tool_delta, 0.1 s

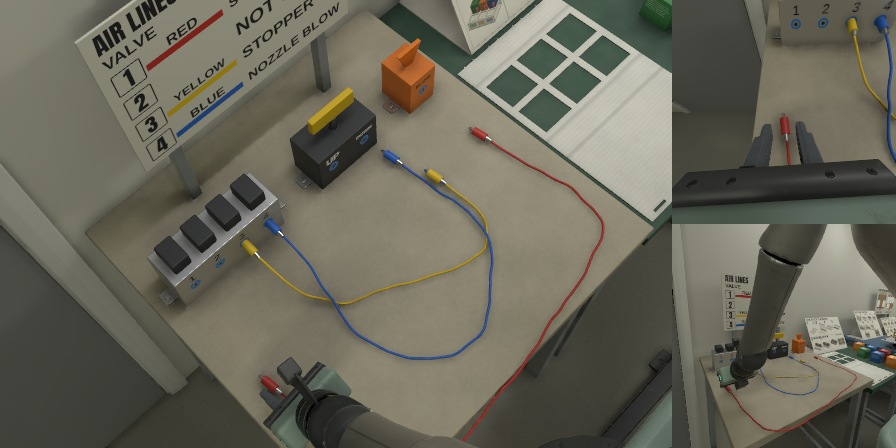R -159 1138 304, -53 70 47, 66 0 75, 29. Base. Camera 2026, -6 89 44, 100 7 0

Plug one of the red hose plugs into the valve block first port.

R499499506501500499500 B500500500
